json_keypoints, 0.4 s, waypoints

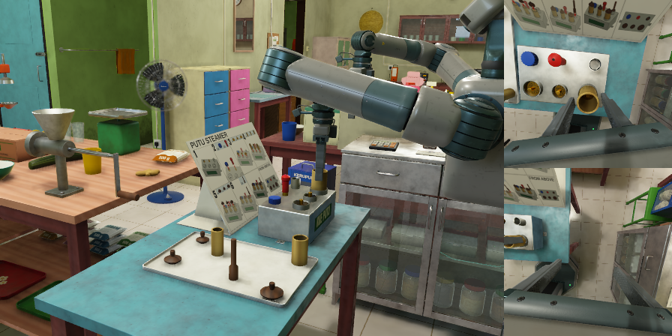R 505 -353 320, 0 0 -100, 0 -100 0, 128. L 511 -34 159, 0 0 -100, 32 -95 -1, 64. Base. Camera -25 1260 550, 50 -82 -26, -85 -53 2
{"right": {"points": [505.7, -353.4, 439.9, 505.5, -279.3, 320.0, 505.5, -427.3, 319.8]}, "left": {"points": [511.1, -34.6, 279.5, 524.1, -73.7, 159.2, 497.0, 5.6, 159.7]}, "base": [0.0, 0.0, 0.000]}

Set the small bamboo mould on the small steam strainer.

{"right": {"points": [505.5, -353.3, 439.9, 505.4, -279.3, 319.9, 505.4, -427.3, 319.9]}, "left": {"points": [520.2, -6.5, 333.9, 533.3, -45.6, 213.6, 506.2, 33.6, 214.1]}, "base": [0.0, 0.1, 0.000]}
